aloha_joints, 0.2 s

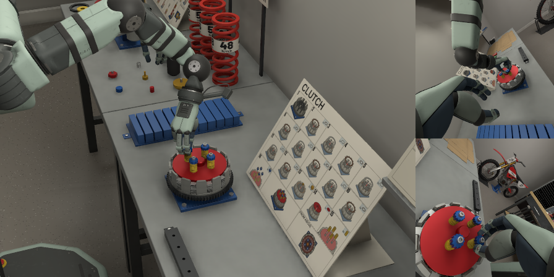R joints 114 -7 21 76 69 -54 98, 472 -216 120, 0 -1 -100, -65 -76 1, 15, tips 11 26 104, 20 54 105, 6 54 105, -9 36 47. L joints 139 28 30 117 -6 -11 -54, 458 31 253, -5 -26 -97, -51 84 -20, 29, tips 13 -18 105, 20 -60 105, 5 -60 106, -8 -34 55. Torso joints 699. Base. Camera 95 -1469 1054, 27 78 -57, 94 -33 -1
[2.429, 0.490, 0.521, 2.038, -0.101, -0.195, -0.941, 0.36, 0.013, -0.018, 0.105, 0.020, -0.060, 0.105, 0.005, -0.060, 0.106, -0.008, -0.034, 0.055, 1.989, -0.131, 0.360, 1.328, 1.197, -0.946, 1.709, 0.18, 0.011, 0.026, 0.104, 0.020, 0.054, 0.105, 0.006, 0.054, 0.105, -0.009, 0.036, 0.047, 0.699, 0.000, 0.000, 0.000]

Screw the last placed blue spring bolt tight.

[2.428, 0.490, 0.521, 2.041, -0.101, -0.192, -0.942, 0.36, 0.013, -0.018, 0.105, 0.020, -0.060, 0.105, 0.005, -0.060, 0.106, -0.008, -0.034, 0.055, 1.900, -0.105, 0.263, 1.105, 1.218, -1.276, 1.938, 0.00, 0.016, 0.041, 0.099, 0.019, 0.049, 0.103, 0.005, 0.048, 0.102, -0.009, 0.036, 0.047, 0.700, 0.000, 0.000, 0.000]
